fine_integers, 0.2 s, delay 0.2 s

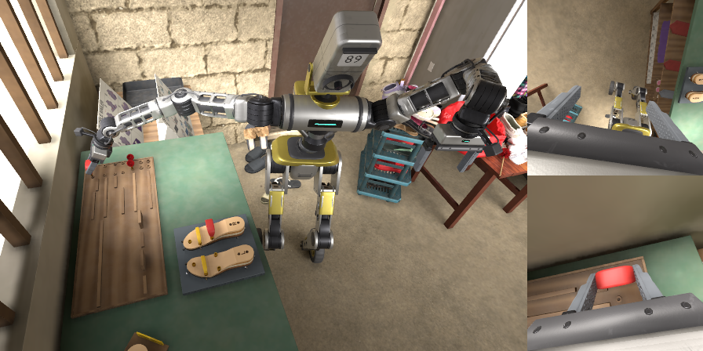R 54 -884 848, 15 -56 -82, -97 -26 0, 58. L 412 231 1230, 0 0 -100, 0 -100 0, 110. Base. Camera 983 -289 1787, -69 7 -72, 4 100 6
5396,-88430,84845,21317,-16388,6724,5786,41180,23068,123000,31411,-6,1,11000,0,0,0

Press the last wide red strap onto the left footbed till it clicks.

13411,-83209,86292,21325,-16396,6732,4788,41198,23073,122991,31407,-8,0,11000,2,-1,-1
